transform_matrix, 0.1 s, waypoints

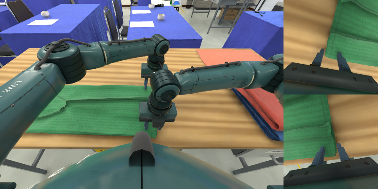R 306 -42 825, -1 6 -100, 2 -100 -6, 40. L 513 -46 829, -1 7 -100, -1 100 7, 42. Base. Head 0 48. Camera 108 0 1223, 67 0 -74, 0 -100 0
right matrix: 1.000 0.016 -0.006 0.306 0.016 -0.998 0.057 -0.042 -0.005 -0.057 -0.998 0.825; gripper: 0.040
left matrix: -1.000 -0.006 -0.010 0.513 -0.007 0.997 0.073 -0.046 0.009 0.073 -0.997 0.829; gripper: 0.042
base: 0.000 0.000 0.000
head: 0.000 0.839

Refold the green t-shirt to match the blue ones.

right matrix: 1.000 0.016 -0.006 0.304 0.016 -0.998 0.058 -0.042 -0.005 -0.058 -0.998 0.823
left matrix: -1.000 0.003 -0.005 0.513 0.002 0.998 0.070 -0.047 0.006 0.070 -0.998 0.825
base: 0.000 -0.001 0.000
head: 0.000 0.831
